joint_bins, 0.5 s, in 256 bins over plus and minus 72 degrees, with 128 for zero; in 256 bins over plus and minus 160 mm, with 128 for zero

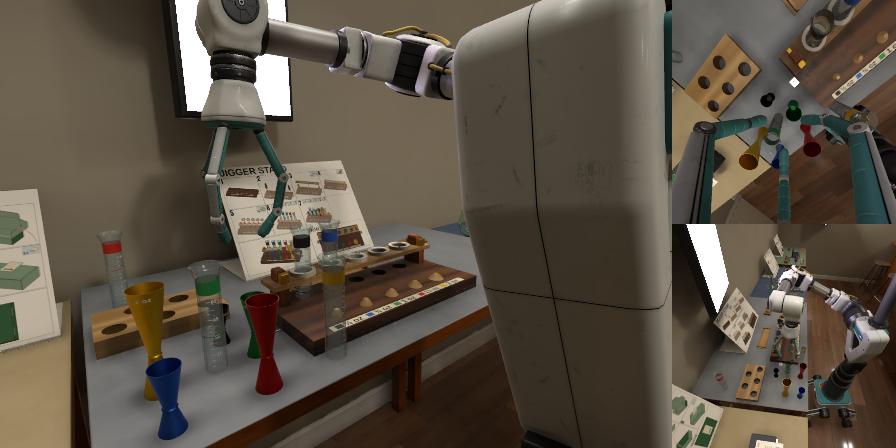R joints 119 20 -92 98 -70 89 69, 453 64 194, 2 7 -100, -99 -15 -3, 60, tips 0 -36 200, 31 18 199, -31 18 199. Torso joints 253. Base. Camera -12 303 308, 71 -67 -21, -69 -72 -3

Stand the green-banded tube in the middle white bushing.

128 116 127 117 130 132 127 87 128 128 128 128 128 128 128 128 128 128 128 128 128
